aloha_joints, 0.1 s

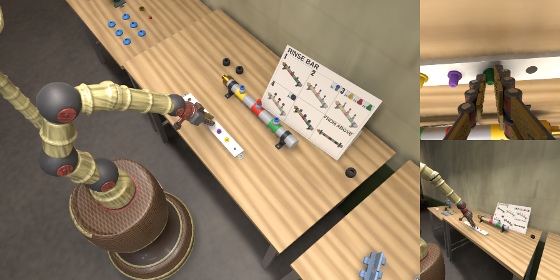R joints 0 -15 33 120 0 12 0, 528 -2 40, 49 0 -87, 1 100 0, 12. Torso joints 56. Base. Camera 163 -658 1208, 23 43 -87, 81 -58 -7
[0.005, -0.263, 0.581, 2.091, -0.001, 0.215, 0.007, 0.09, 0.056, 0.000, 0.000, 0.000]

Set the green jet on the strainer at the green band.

[0.007, -0.275, 0.563, 2.088, 0.003, 0.247, 0.002, 0.06, 0.056, 0.000, 0.000, 0.000]
